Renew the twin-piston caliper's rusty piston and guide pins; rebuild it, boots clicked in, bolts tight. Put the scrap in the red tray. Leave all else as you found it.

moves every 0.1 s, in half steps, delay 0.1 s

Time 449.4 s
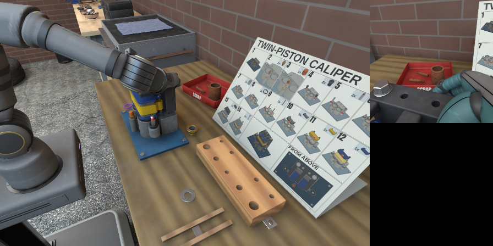C538 R481577397465568565590505544027t511519604i519558605m504558605e401520358

R500504496
R500504496
R500504496
R501502498
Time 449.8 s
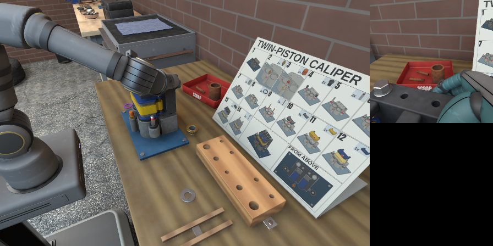C538 R481578397465567565590505544027t511519604i519558605m504558605e402520358

hold
hold
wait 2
R499494497
R497494496
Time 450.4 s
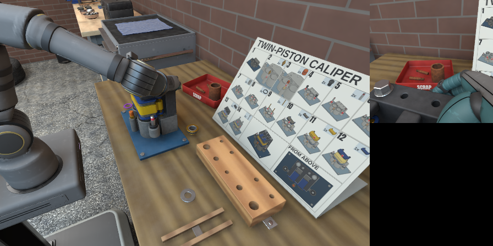C538 R481579397465567565590505544027t511519604i519558605m504558605e402520358

hold
hold
hold
R499500497
R499504497
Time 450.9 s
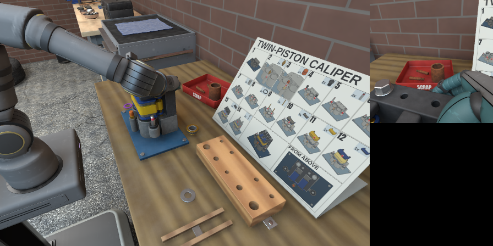C538 R481579397465567565590505543027t511519604i520558605m504558605e402520358

R499506497
hold
R499498497499500502500
hold
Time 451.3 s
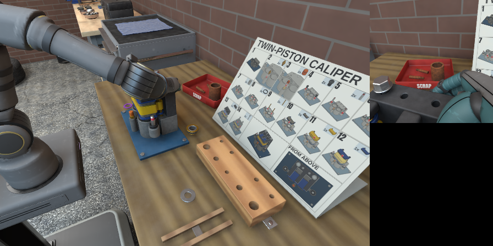C538 R481581397465567565590505543026t511519604i520558605m504558605e402520358

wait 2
R498500499t508529489i498484495m501486494
Rt503510498i499495499m501495499
Rt500499500i500501500m500501500
Rt500499500i500501500m499501500
Rt500498500i500502500m499502500
Rt501498500i500502500m499502500
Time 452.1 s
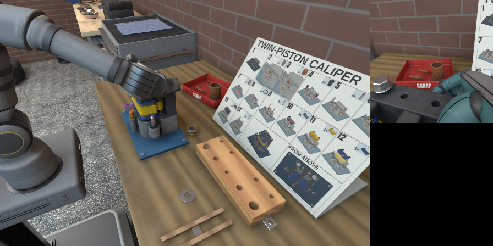C538 R481581397464567565590506543031t510517604i519560606m504561606e403520359

Rt501494500i500505500m500505500
Rt502490499i500509499m501510499
Rt503491500i500507500m501507500
Ri500503500m501503500
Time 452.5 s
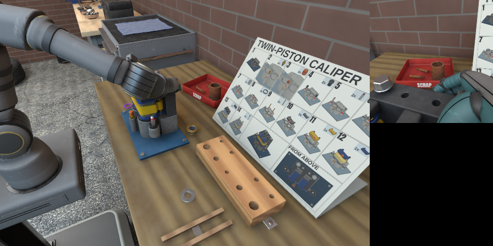C538 R481581397464567565590506543046t511510604i519568605m504569605e403520359

R501498498498500499500t503496500m501499500
R501494498493500492500t503498500
R500490496486500484500t504499500
R504480488483500480500
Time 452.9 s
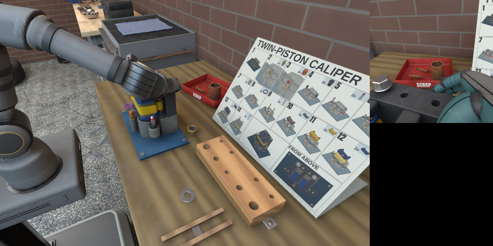C538 R481580397466570563590504543047t512509604i519568606m505568605e401520358

R508470480484500483500i501500500
R516450465489500487500t503500500
R522436455
R523426451495500497500t503501501
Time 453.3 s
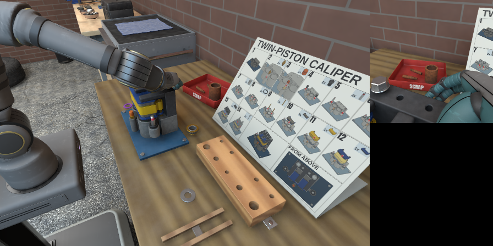C538 R483575393472576558590500544047t514508604i520568606m505568605e398519356

R521426457490500497500t500502501
R505436482480500492500t498502500
R488448514467500485500
R471462541458500480500
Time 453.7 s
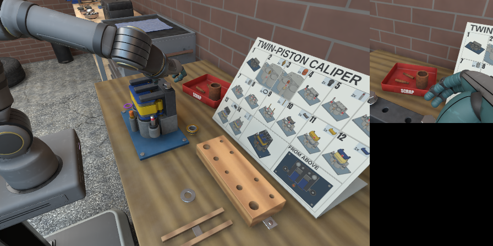C538 R484565388474582552590501544045t514510605i520568606m505568605e396518354

R464472556453500478500
R460478563452500475500
R461482565450500474500
R460484567450500474500
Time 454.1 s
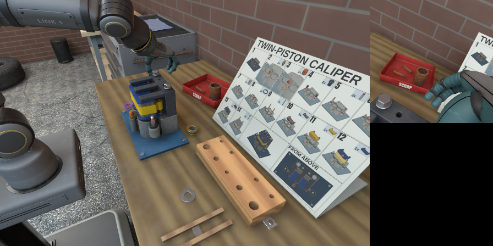C538 R479562396485594530590501543045t513511604i520568606m505568605e388517349

R461486565450500474500
R467486559456500477500
R472490549463500480500
R483492532475500487500
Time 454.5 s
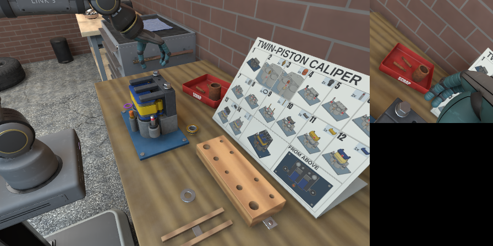C538 R474560405497600506590500543045t513511604i520568606m505568605e385517349

hold
hold
hold
hold
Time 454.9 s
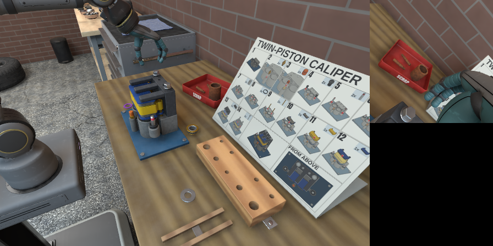C538 R473560407500600500590500543045t513511604i520568606m505568605e385517350

hold
hold
hold
R503502499
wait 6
R501502498e501488498
Re499480497
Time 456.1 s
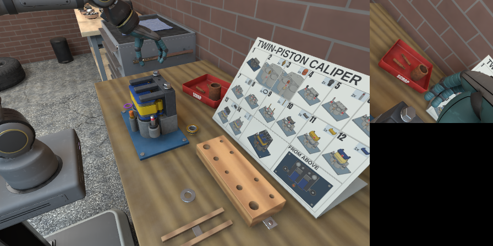C538 R473560407500600500590500543045t513511604i520568606m505568605e385517350

Re499470497
Re500464500
Re500458500
Re502452501
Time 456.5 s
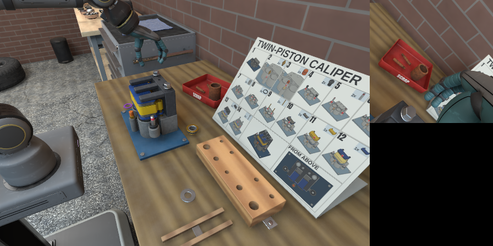C538 R473560407500600500590500543045t513511604i520568606m505568605e385512349

Re504446502
Re504442505
Re506440505
Re505440507
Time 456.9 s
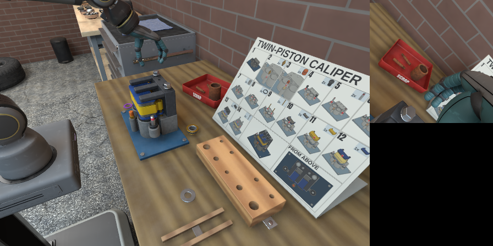C538 R473560407500600500590500543045t513511604i520568606m505568605e386504350

Re507440508
Re509440509
Re511440510
R503500499e511440513
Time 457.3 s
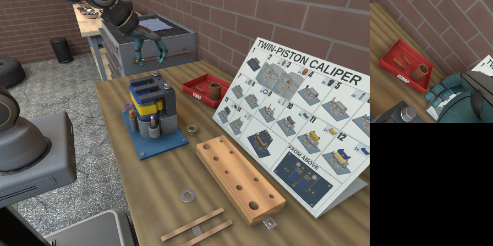C538 R473560407500600500590500543045t513511604i520568606m505568605e387495351

Re511444513
Re511450513
Re511458510
R500498500e509464509
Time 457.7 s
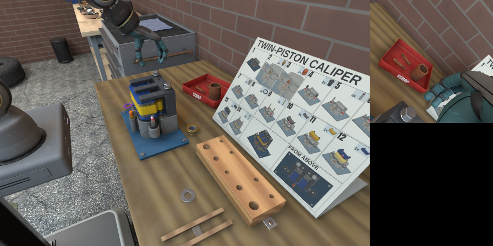C538 R473560407500600500590500543045t513511604i520568606m505568605e388487353

Re505472507
hold
hold
hold
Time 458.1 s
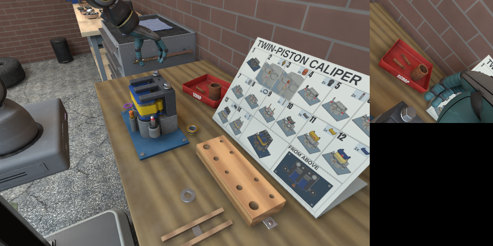C538 R473560407500600500590500543045t513511604i520568606m505568605e389483354

hold
R502502501500474500500t500502500i500498500m500498500
R504508502500448500500t500505500i500494500m500495500
R505510503500424500500
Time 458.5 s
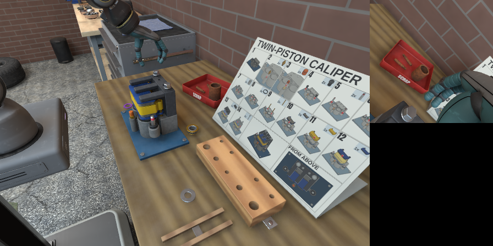C538 R472561407499600500586501551042t513512604i520566606m505567605e390483354

R507512504500408500500t499505500i500494500m500495500
R507512504501392498500t499504500m500496500
R508514506501376498500t500501500m500499500
R509516509504358497500t500506499i499496499m500497499
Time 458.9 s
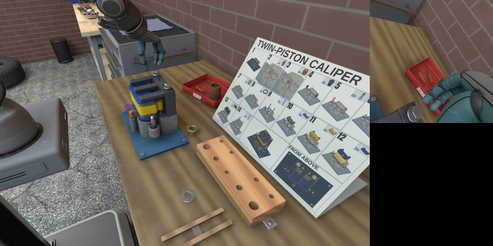C538 R473563407499600498550503586031t513517604i520560606m505561605e396485358

R511518510505346498500t500499500i500499500m500499500
R509520509504336500500t500506499i499497499m500496499
R507524508504334500500t500500501i500502500m500500501
R505524507502332501500e619586562
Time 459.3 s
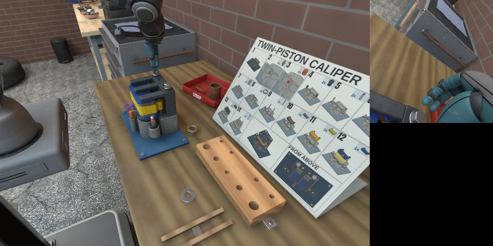C538 R474566409501600499471501596026t513520604i520558605m505559605e413492368

R503524506501338503500
R503518504501376503500t500499500
R502510501501424503500
hold
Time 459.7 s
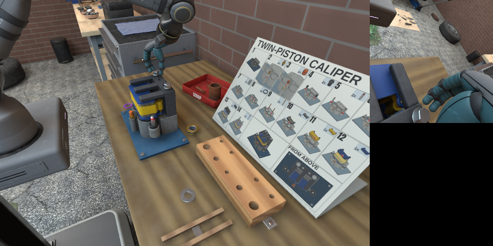C538 R475569410500600500415500553029t513519605i520560605m505560606e427504375

hold
hold
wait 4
R500498500
hold
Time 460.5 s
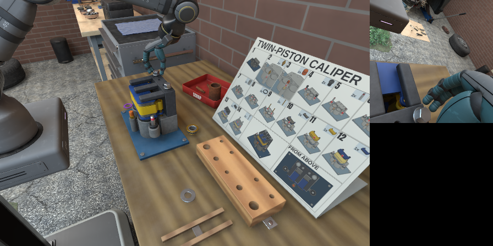C538 R475569410500600500413500549029t513519605i520560605m505560606e427505375

hold
Rt500506500i500495500m500494500
hold
Rm500494499
Rt500505500i500495500m500494499
Rt500504500i500495500m500494500
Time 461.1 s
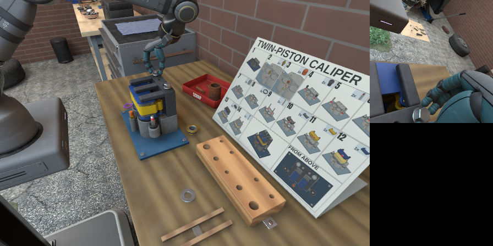C538 R475569410500600500413500549018t513524605i520556605m505554605e427505375

Rt500504500i500495500
Rt500500499i500495500m500501500
Rt500504499i500499500m500498499
Rt501511496i499496498m500495497
Rt501514496i499495498m500493497
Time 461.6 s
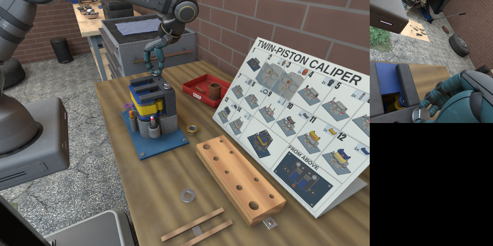C538 R475569410500600500413500549012t513527604i520552605m505551605e427505375

R501500498500522500500
R501498498500566500500
R501498498500612500500
R499498497500642500500i499495498
R499498497500656500500t503513496i499495498m499492497
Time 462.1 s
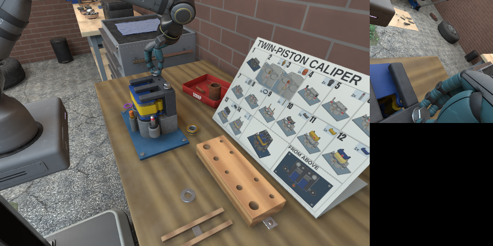C538 R475569410500600500434500575011t512528604i520551605m506551605e421498371

R498500499500662500500t503515495i499494498m499491496
R498500499500664500500t504517494i499494498
R496500498500664500500
R496500498503652499500t505517494
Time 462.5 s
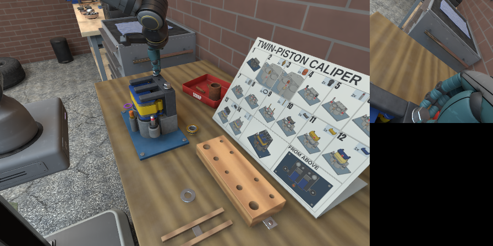C538 R475569410500600499511501599009t510528604i520550605m505550605e405487364

R496500500503628499500t506517494
R496500500503604499500
R496500503501586498500
R496500503500578500500t506515495i498493498m500490496
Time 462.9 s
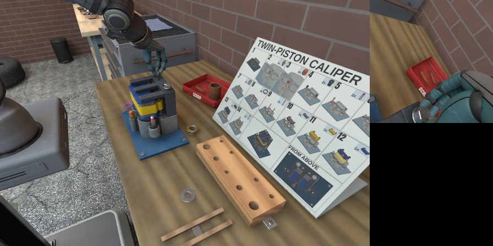C538 R475569409500600499571501570009t511529604i520551605m505551605e396484360

R497500505500576500500
R497500505502576501500e482500522
R497500505501578498500
R499500506499580497500
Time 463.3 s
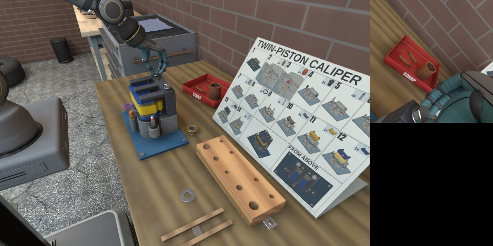C538 R475569409499600500593501537009t512529604i520551605m505551606e393484362

R499500506499600497500
R499500506499624497500
R500500504499646497500
R502500505499658497500
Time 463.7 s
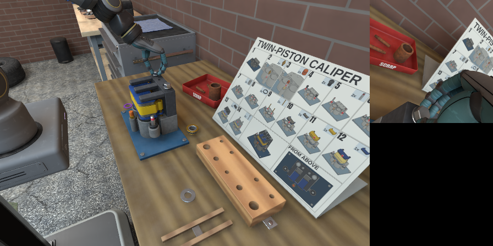C538 R475569409499600500599501485009t512529604i520551605m505551606e391487373

R502500505498662499500
R502500505498664499500
R502500505500664500500
R502502505500664500500
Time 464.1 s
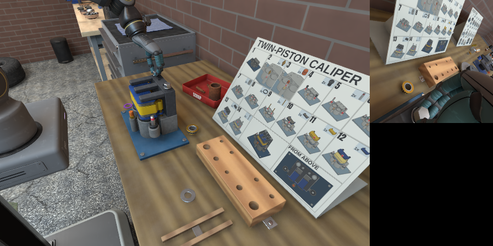C538 R474569409500600500555500416010t511528604i519550605m505550606e395499393

R503502504500662500500
R503502504499656502500
R504502502499620502500
hold
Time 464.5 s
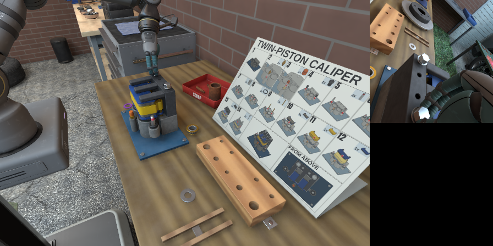C538 R474569410501600500474500403010t512528604i519551605m505550606e411513400

Rt506516494i499493497m499490495
hold
hold
hold
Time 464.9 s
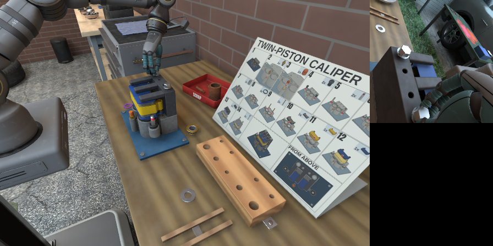C538 R474569410500600500454500411009t513528604i520551605m505550605e414515400

Rt504513496i499494498m500493496
Rt501505499i500497500m500497499
Rt500499500i500501500m500501500
Rt500499500i500501500m500502500
Rt500498500i500502500m500503500
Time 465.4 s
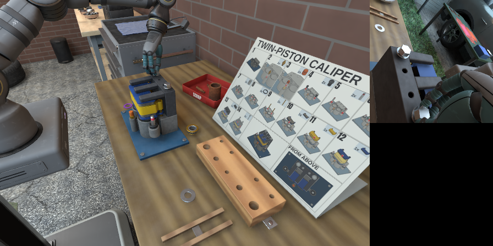C538 R474569410500600500454500411011t512527604i520552605m504550605e414515400

Rt500498500i500502500m500503500
Rt501495500i500505500m500506500
Rt501492500i500507500m500508500
Rt500494500i500505500
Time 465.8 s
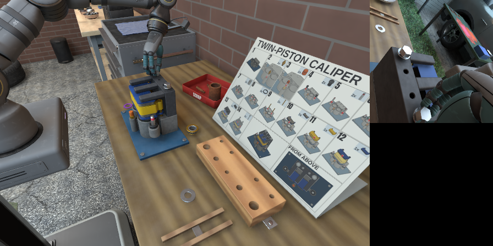C538 R474570410500600500454500411019t513523604i520555605m504555605e414515400

Ri500503500m501504500
hold
Ri500501500
R501500498500496500500
R501500498500460500500
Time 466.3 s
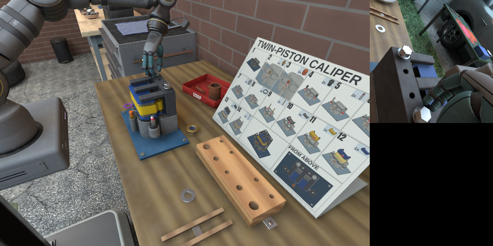C538 R474570410500600500454500411029t513519604i520560605m505560605e414515400

R501498498500412500500
R500498500500372500500
R499496497500348500500
R499498497499340502500
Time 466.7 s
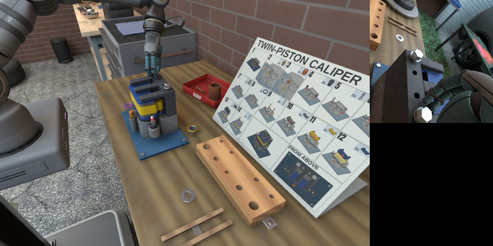C538 R475569410501600500493500400029t513518604i520560605m505560605e403507399

R499498497497336501500
R498500499498336499500
R500502500498336499500
R497502501500338500500
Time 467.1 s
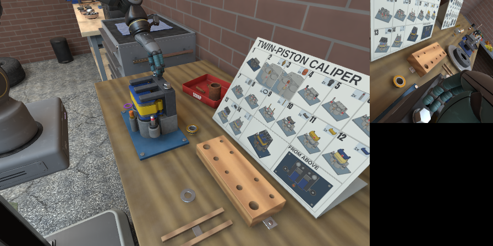C538 R475569409500600500570500429029t513518604i520560605m505560605e392492385

R499504502500340500500
R496502503500360500500
R499500502500382500500
R499498502503404499500
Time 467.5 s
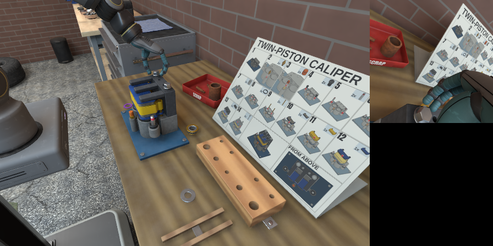C538 R474570409499600499600501501029t513518604i520560605m505560605e392485366

R503498499502416501500
R504498497501420498500
R504496497501422498500
R504496497499422497500e522502484
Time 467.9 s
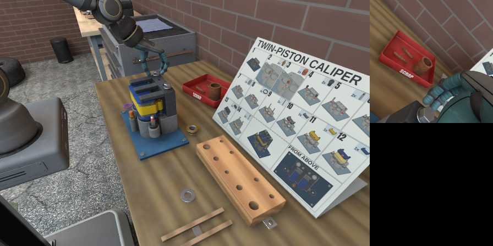C538 R474570410499600500590501545029t513518604i520560605m505560605e394484361

R503496499501424498500
R504498502501410498500
R504498502503386499500
R504496502503362499500
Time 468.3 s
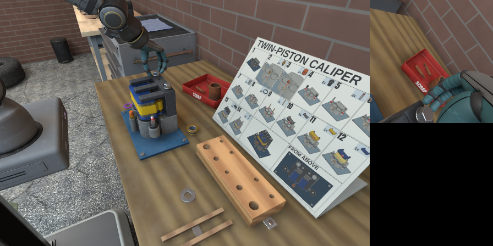C538 R474570409499600498564502577029t513518604i520560605m505560605e398485361

R504496502504346500500
R504496500504338500500
R503498499504338502500
R501500498502336501500
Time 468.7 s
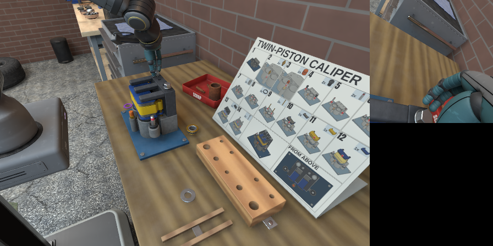C538 R474569410500600499491501600029t513518604i520560605m505560605e413491366

R499502497501338503500
R500502496499338502500
R500500496499338502500
R502500496499338502500
